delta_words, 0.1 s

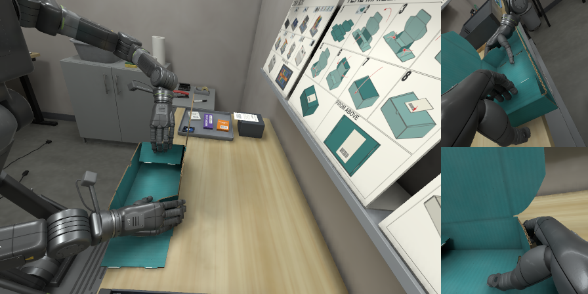R -95 467 391, 26 58 78, 96 -27 -11, 82, tips 31 2 125, 20 100 125, 4 97 125, -12 94 121, -26 96 107. L -162 411 603, 2 100 -7, -14 7 99, 59, tips 15 -9 124, 21 -84 125, 4 -82 125, -12 -85 121, -28 -89 109. Base. Camera 1303, 7 55 83, 99 -13 0

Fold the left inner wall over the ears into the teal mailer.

R left 3 down 11 away 1 tipnear 1 open 5t485495500i501498501m500500500r499499500l499499501 L right 3 down 6 near 1 tipaway 1 cw 4 tipleft 1 close 9t500495500i500506500m500502500r500505500l500503500 B500500500
